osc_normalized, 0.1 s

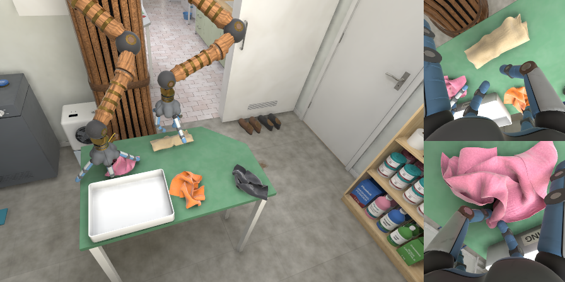R 536 -124 858, 0 0 -100, 98 20 0, 23, tips 0 -20 179, 143 0 160, 0 23 179, -146 0 158. L 441 200 999, 0 0 -100, -34 94 0, 40, tips 0 30 179, 146 0 158, 0 -30 179, -140 0 163. Base. Camera 1378 15 1860, -64 30 -70, 34 94 9

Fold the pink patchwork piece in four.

[0.000, 0.000, 0.000, 0.000, 0.000, 0.000, 0.84, 0.000, 0.008, 0.000, 0.000, 0.000, 0.000, 0.000, -0.013, 0.000, 0.000, 0.000, 0.000, 0.000, 0.000, 0.000, 0.000, 0.000, 0.000, 0.59, 0.000, 0.000, 0.000, 0.000, 0.000, 0.000, 0.000, 0.000, 0.000, 0.000, 0.000, 0.000, 0.000, 0.000, 0.000]
